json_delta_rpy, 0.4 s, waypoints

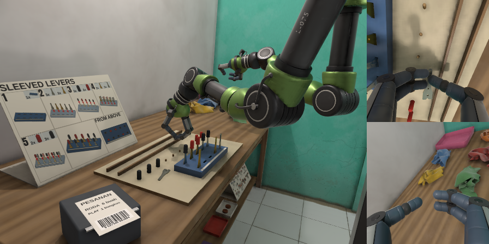R 510 -475 261, 65 -57 -50, -75 -58 -32, 19, tips 0 -18 130, 12 18 130, -12 17 131. L 542 -49 50, 0 0 -100, 100 8 0, 0, tips 0 9 129, 12 -7 130, -12 -7 131. Base. Camera 109 739 364, 44 -86 -27, -88 -47 4

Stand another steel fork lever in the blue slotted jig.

{"right": {"position": {"x": 0.1, "y": 0.1, "z": 0.0}, "grip": 0.14, "thumb": {"thumb_x": 0.0, "thumb_y": 0.1, "thumb_z": 0.1}, "index": {"index_x": 0.0, "index_y": 0.1, "index_z": -0.1}, "middle": {"middle_x": 0.0, "middle_y": 0.1, "middle_z": -0.1}}, "left": {"position": {"x": -12.7, "y": 4.6, "z": 51.2}, "rotation": {"roll": 8.4, "pitch": -19.8, "yaw": -4.1}, "thumb": {"thumb_x": 0.0, "thumb_y": -5.8, "thumb_z": -3.3}, "index": {"index_x": 0.0, "index_y": 3.0, "index_z": -1.7}, "middle": {"middle_x": 0.0, "middle_y": 3.6, "middle_z": -2.5}}, "base": {"forward": 0.2, "left": -0.1, "turn_left": 0.0}}
